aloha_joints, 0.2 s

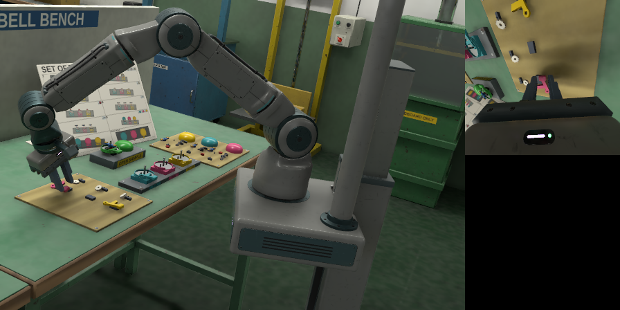R joints -18 51 -2 81 -19 68 57, 595 88 32, -19 -40 -90, 46 77 -44, 22. Torso joints 482. Base. Camera 226 1330 595, -2 -95 -32, -99 -3 15
[-0.322, 0.886, -0.039, 1.415, -0.332, 1.181, 1.004, 0.20, 0.482, 0.000, 0.000, 0.000]

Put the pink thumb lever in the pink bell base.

[-0.317, 0.895, -0.042, 1.432, -0.335, 1.153, 1.007, 0.20, 0.482, 0.000, 0.000, 0.000]
